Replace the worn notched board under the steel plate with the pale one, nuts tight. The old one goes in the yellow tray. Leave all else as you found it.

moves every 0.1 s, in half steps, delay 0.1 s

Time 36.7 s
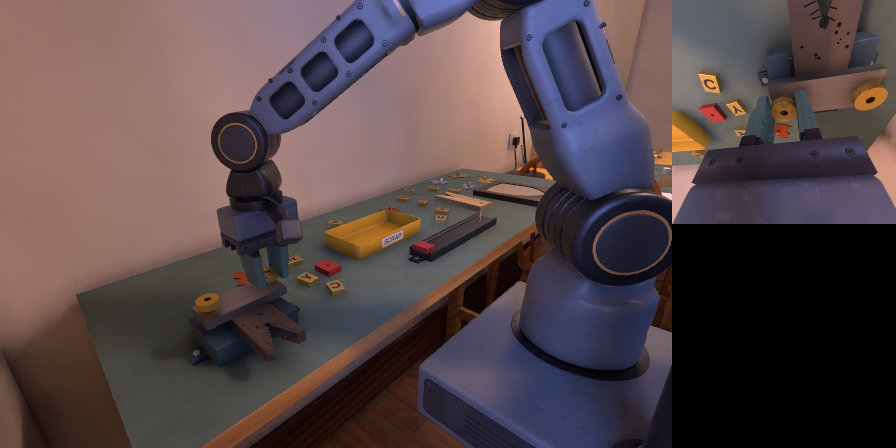C520 R472560363500600501434501425028e545469354

R500500500499384497500
R500500500498384499500
R498500499498384499500
R498500499498384499500
R499500497498384499500
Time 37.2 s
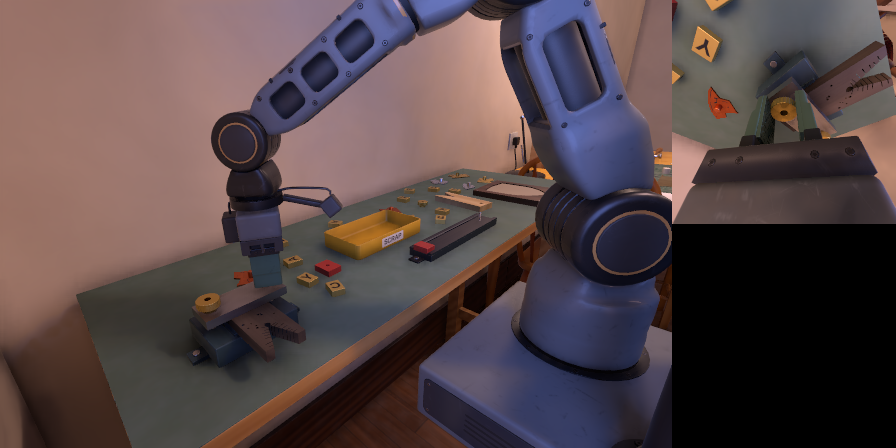C520 R472560363500600501531501405028e545469354

R499500497498384499500
R499500497498384499500
R499500497498384499500
R499500497497384498500
R499498497497384498500
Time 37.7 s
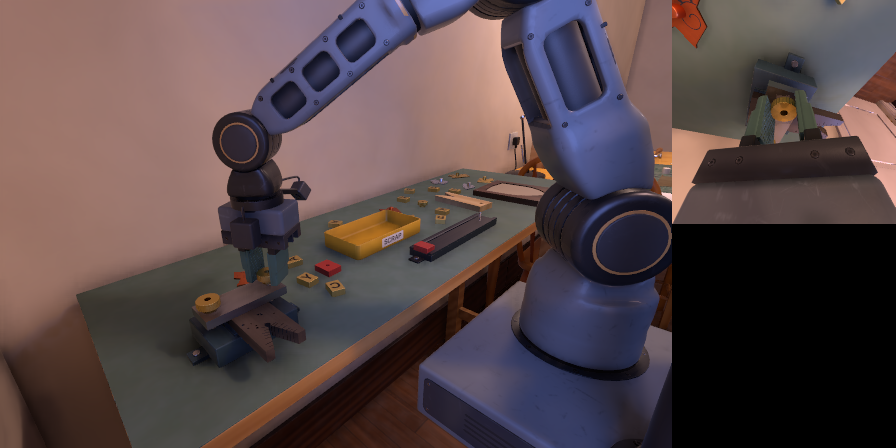C520 R472559363499600501598501479028e545469354

R501498498497384498500
R501498498498382499500
R501496498498384499500
R501496498498388499500
R501498498498412499500
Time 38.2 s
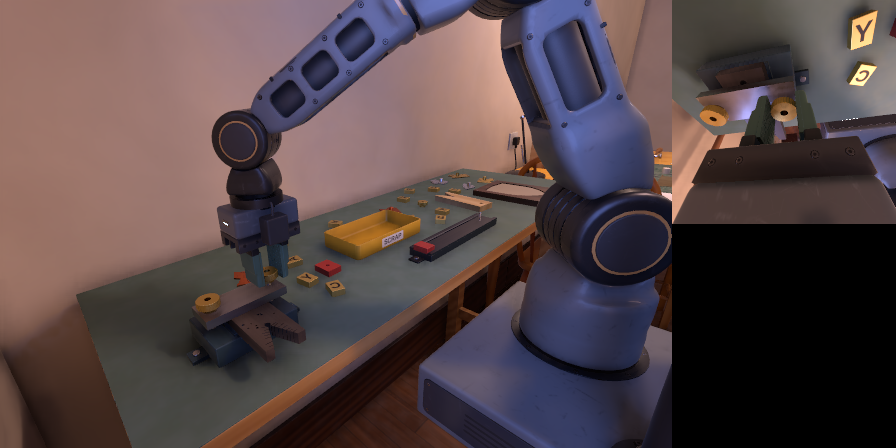C520 R472559363499600500568500573028e545469354

R501498498498438499500
R501498498500468500500
hold
hold
R507486497498510499500
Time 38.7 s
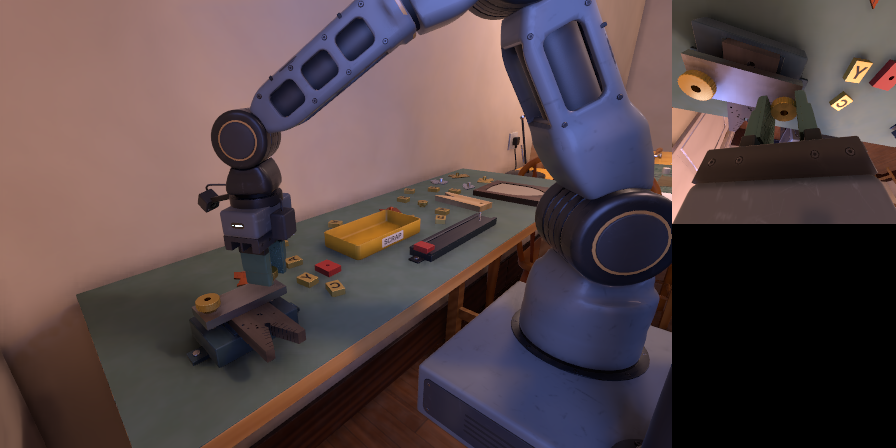C520 R472559363500600500535500594028e545469354

R514474497500522500500
R527476498500546500500
R533488499500568500500
R538498499500588500500
R542498497501600498500
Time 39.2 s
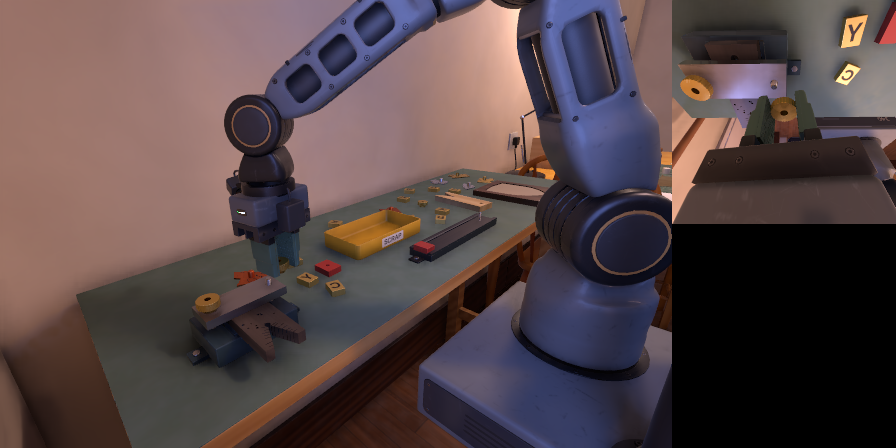C520 R477555362500600500567500574028e551467354

R544498496501606498500
R544500496501606498500
R546502497500608500500
R543504498502606501500
R539512498500606500500
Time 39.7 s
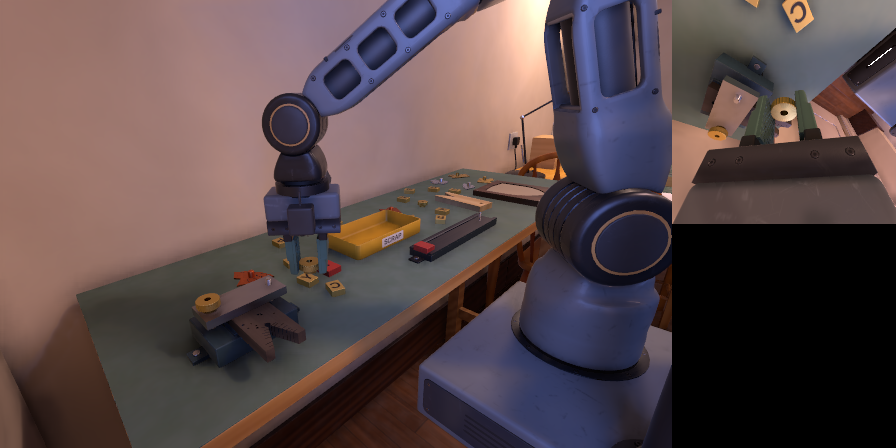C520 R489555361499600500599501488028e560464353

R534522497501606498500
R524532498501606498500
R517538499500606500500
R507540500500600500500
R504538500500594500500
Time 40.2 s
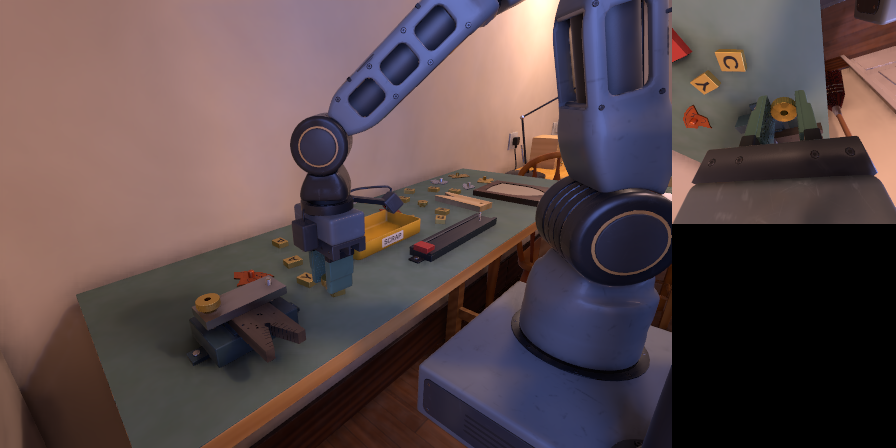C520 R495563361500600500548500412028e563463352

R502534501500578500500
R500532500502564501500
R500530500502542501500
R501530498500522500500
R500526500500508500500
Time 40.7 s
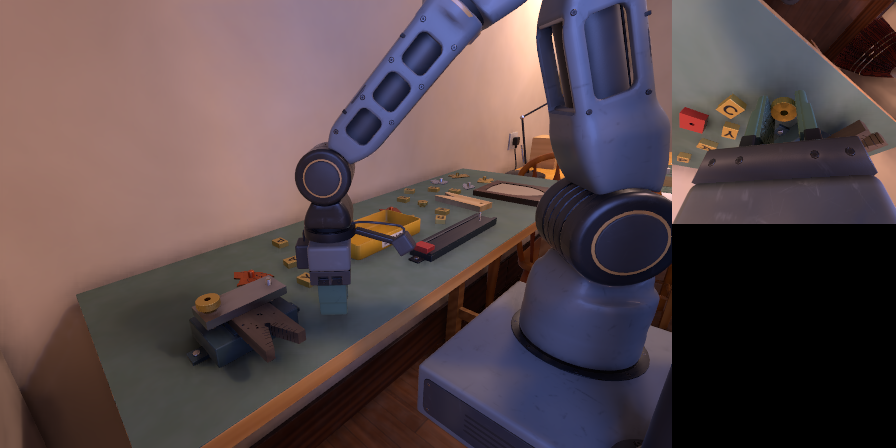C520 R495572361499600501494501400028e558465353

R500520500500504500516
R500510500
hold
hold
hold
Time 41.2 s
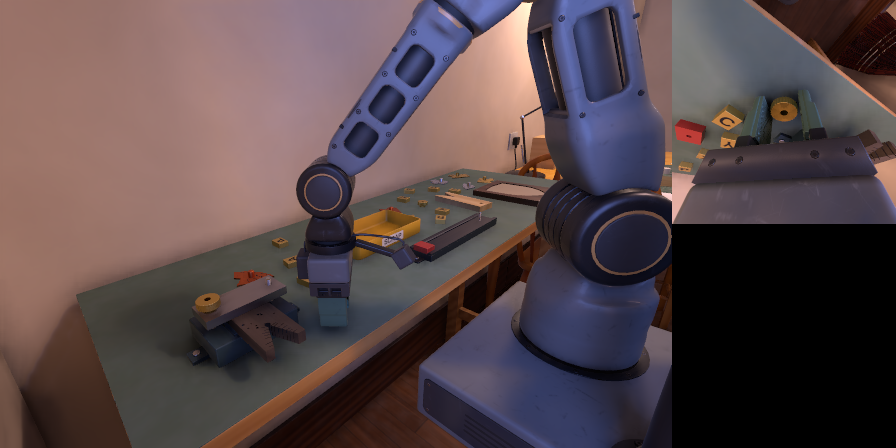C520 R495575361499600500491500400040e554466353

hold
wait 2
R502480501
R502460501500508500500
R500444500500530500500
R497442501500556500500
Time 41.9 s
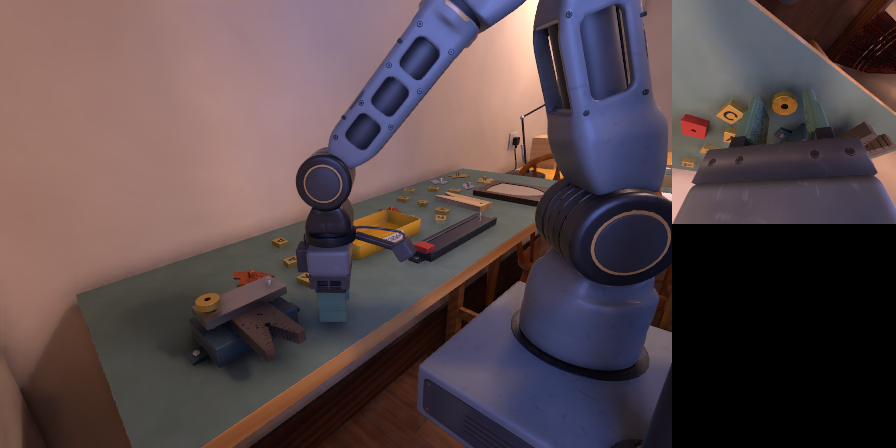C520 R496571361499600500489500401044e558465353

R491440499501578498500
R484442495501592498500
R467456489500600500500
R451472484500602500500
R441486481501604498500
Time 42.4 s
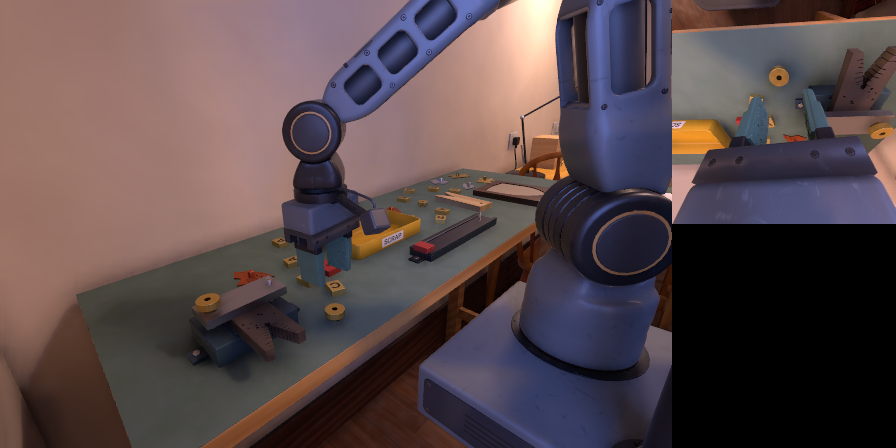C520 R492557360500600501428500430044e564463352

R438496479503602499500
R438500479502602501500
R438502479502602501500
R437500481500604500500
R437500481500602500500
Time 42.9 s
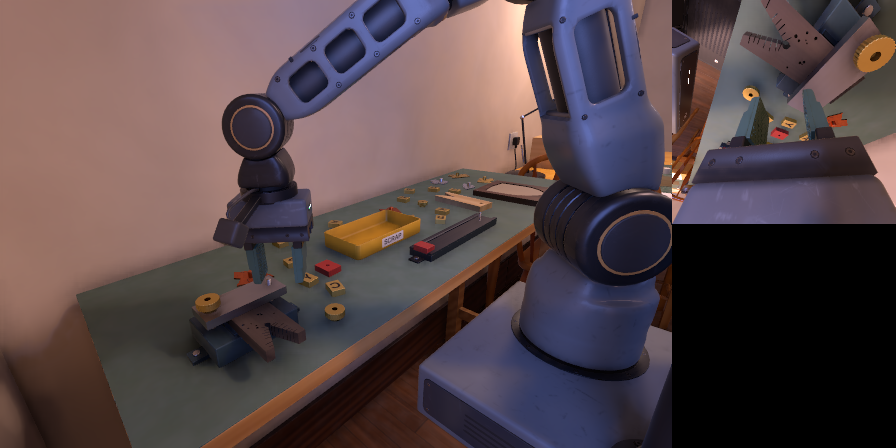C520 R477555355501600501401501515044e551467351

R440500480501600503500
R444502480502596501500
R449502483502584501500
R455504485502570501500
R465512488502552501500
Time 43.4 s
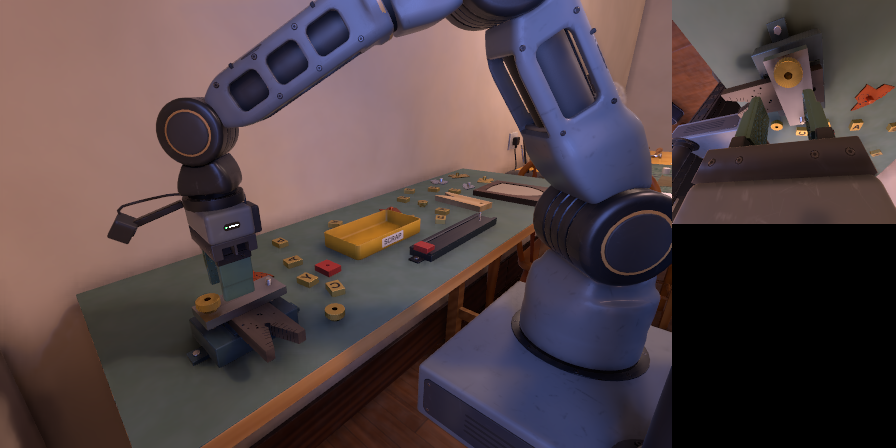C520 R461555350501600500447501585044e538473350

R473520491499538502500
R483526494499522502500
R492524498
R498514499500502500500
hold
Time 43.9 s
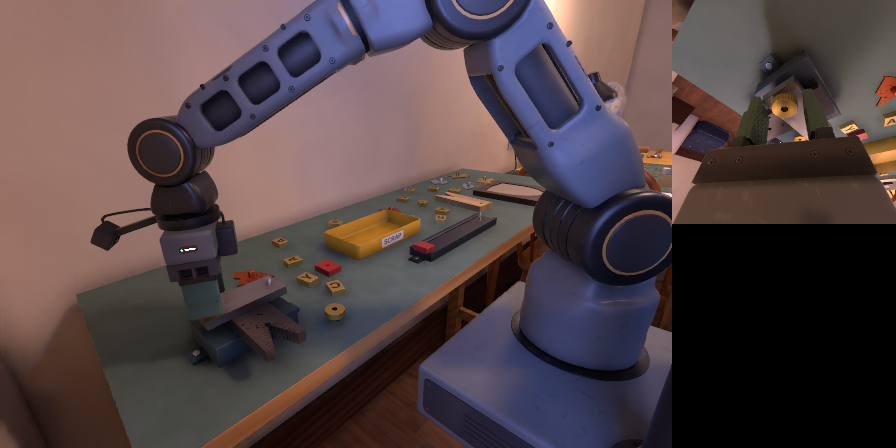C520 R455560347500600500474500597044e532477350

hold
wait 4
R501502503500500500476
R501502503500500500472
R500502500
hold
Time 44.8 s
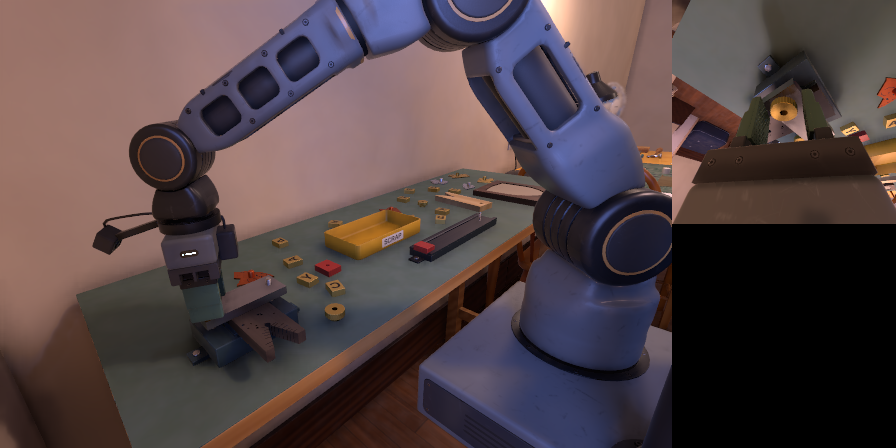C520 R455561348501600500475500597038e532477350

hold
R500500500500496500500
R500500500500480500500
R500500500500458500500
R500500500497428501500
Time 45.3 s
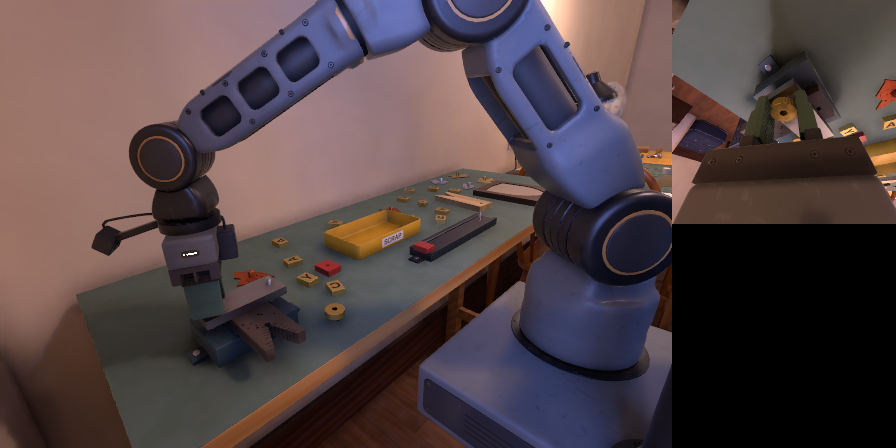C520 R455561348501600500470500595029e532477350

R500500500497406501500
R500500500497394501500
R500500500498390499500
R501500498498390499500
R501500498498390499500
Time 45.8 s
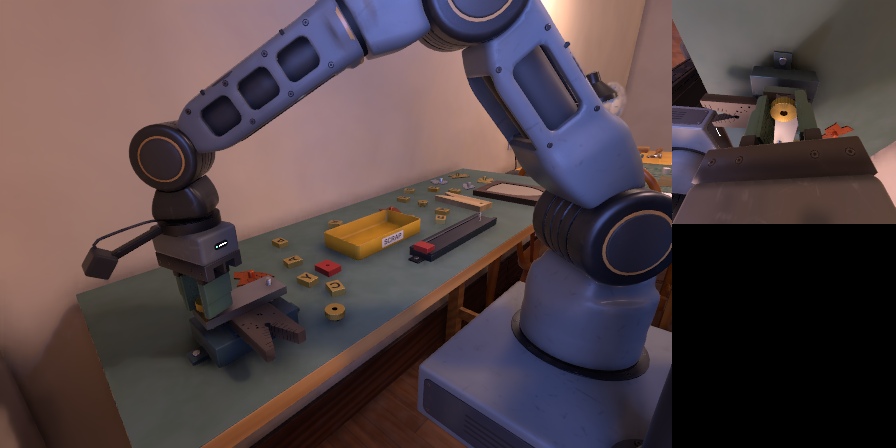C520 R455561348500600500410500545028e532477350

R501500498498390499500
R501500498497392498500
R503500499497392498500
R503500499497392498500
R503500499498390499500
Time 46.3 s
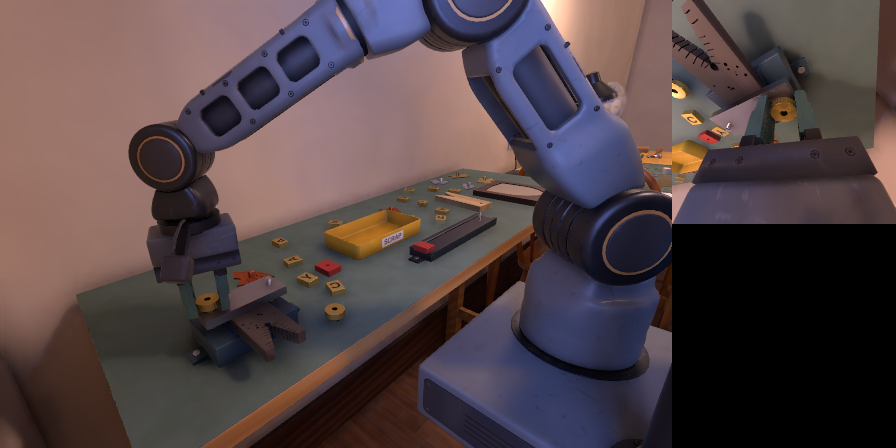C520 R455561348500600500413500451028e532477349

R503500499498390499500
R503500499497390498500
R503500499497392498500
R503500499498392499500
R503500499498390499500
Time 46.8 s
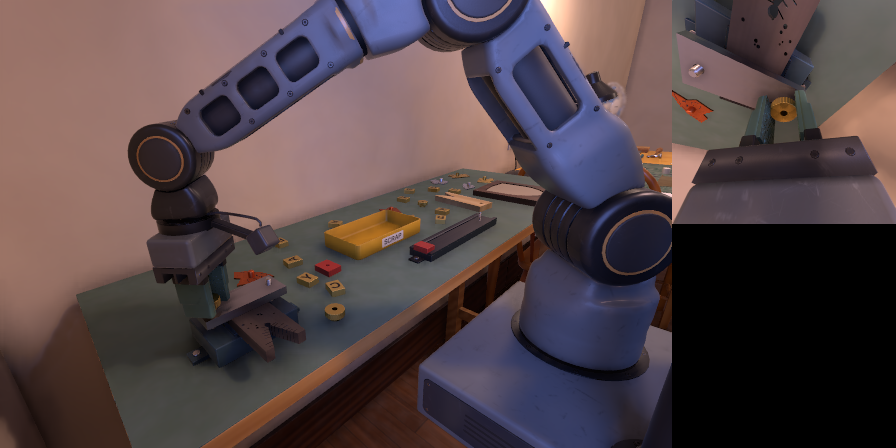C520 R455561348500600500492500400028e532477349

R503500499497390498500
R503500499497392498500
R503500499497392498500
R502500501497392498500
R502500501497390498500
